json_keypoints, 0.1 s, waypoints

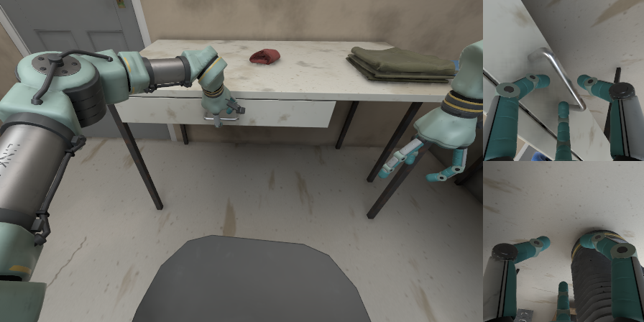R 496 -361 733, 0 0 -100, -98 20 0, 81, tips 0 -30 146, 31 17 146, -70 40 147. L 737 148 709, 54 3 -84, -84 -4 -54, 46, tips 0 31 147, 27 -15 146, -27 -15 146. Base. Head 6 42. Camera 109 8 1071, 74 8 -67, 10 -99 0
{"right": {"points": [496.8, -360.6, 852.8, 545.9, -370.8, 732.6, 446.8, -350.3, 733.1], "thumb": [0.0, -30.4, 146.2], "index": [30.6, 17.5, 146.1], "middle": [-69.5, 39.8, 146.5]}, "left": {"points": [672.0, 144.5, 809.6, 709.4, 146.5, 690.9, 764.9, 149.3, 726.8], "thumb": [0.0, 31.3, 146.9], "index": [26.9, -15.2, 146.5], "middle": [-27.1, -15.4, 146.4]}, "base": [0.0, 0.0, 0.000], "head": [0.104, 0.733]}

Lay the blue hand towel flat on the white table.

{"right": {"points": [496.5, -359.8, 853.6, 545.3, -370.1, 733.4, 446.8, -349.7, 733.8], "thumb": [0.0, -30.5, 146.2], "index": [30.7, 17.5, 146.1], "middle": [-69.8, 39.8, 146.5]}, "left": {"points": [652.0, 143.5, 841.6, 688.8, 145.2, 722.7, 744.8, 148.7, 758.8], "index": [26.2, -14.8, 146.7], "middle": [-27.3, -15.6, 146.9]}, "base": [0.5, -0.6, 0.001]}
